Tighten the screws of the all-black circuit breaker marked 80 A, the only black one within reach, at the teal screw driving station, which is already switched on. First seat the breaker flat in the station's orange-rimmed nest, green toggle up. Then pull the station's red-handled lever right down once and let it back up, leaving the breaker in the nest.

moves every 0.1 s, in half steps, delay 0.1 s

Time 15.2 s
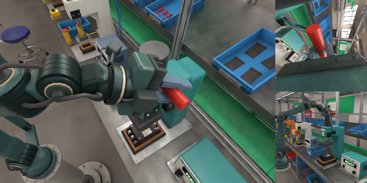C554 R524568298588543519538411524026

R416568448489500518500
R421578452490500516500
R429588456489500518500
R437602462490500516500
R448608469492500515500
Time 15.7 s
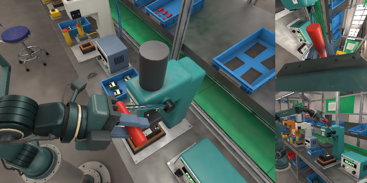C554 R504586285583554515549418530025

R461610476493500511500
R470616480493500513500
R481616487
R491612494
R500600500500500502500
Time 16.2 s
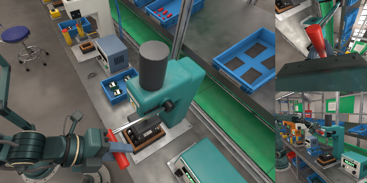C554 R496616280580559512553422533025

R505584503
R507572504499500504500
R509560504
R511548505500500502500
R511540505
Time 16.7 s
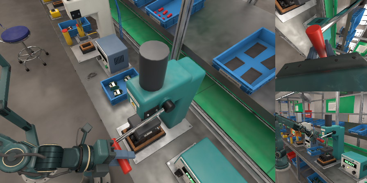C554 R497632281580558513552421532026

R509534504
R509528504
R507522504
R505520503
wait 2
R502504500
R497484497
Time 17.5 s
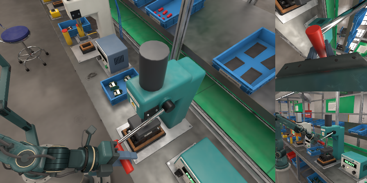C554 R498636282580558513552421532025

R490448491499500504500
R484412490
R488390491500502498500
R495388495
R506386501
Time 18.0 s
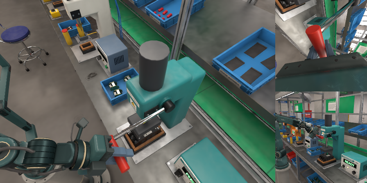C554 R496619280578562512555424534025

R515386508503500495500
R527386515507500489500
R538390520508502485500
R547396526508502485500
R556400532508500485500
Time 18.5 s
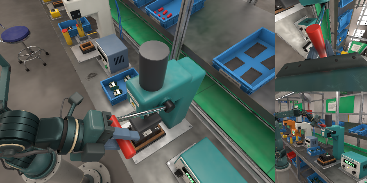C554 R501591284580558513552421532025

R565412539510500486500
R577418546511500482500
R581430547511500482500
R588438551511500482500
R590450553510500484500
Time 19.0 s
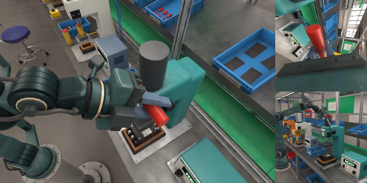C554 R518572294585549516544414527025

R595460556511500480500
R593472556511500480500
R590482553511500482500
R581490549510500484500
R575496545510500484534
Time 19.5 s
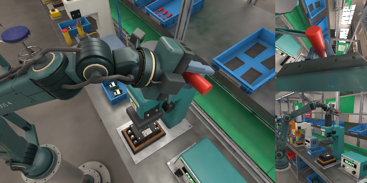C554 R541564308591537519534408521025

R556500532
R536502521506500491500
R517500508
hold
hold
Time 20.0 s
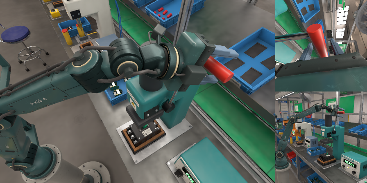C554 R551564314593531521528405517059

hold
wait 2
R490498500500500500509
R476494496500500500520
R455488491
R436486484500500500522
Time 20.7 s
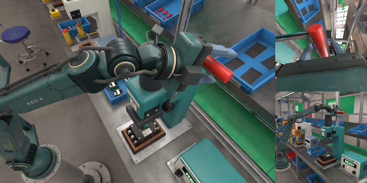C554 R548563313593530521527405516079

R420484482
R412484480500500500512
R412482480
R424484483500500502504
R445490489
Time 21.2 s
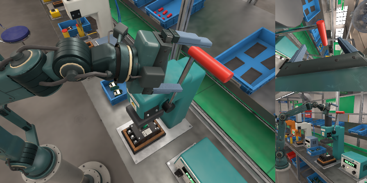C554 R529559309593530521527405516106

R465494491
R484498496500500500500
hold
hold
hold
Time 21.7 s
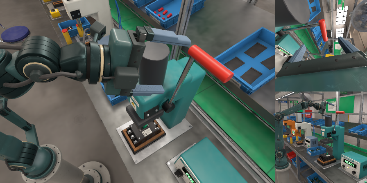C554 R521558307593530521527405516110

hold
hold
hold
hold
hold
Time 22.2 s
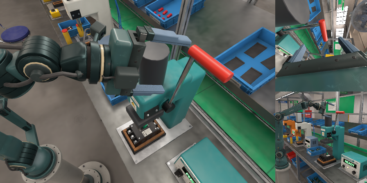C554 R521558307593530521527405516110

hold
hold
hold
hold
hold
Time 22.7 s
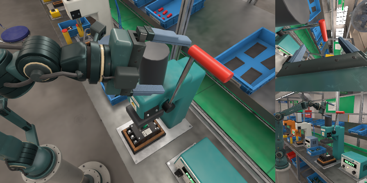C554 R521558307593530521527405516110

done
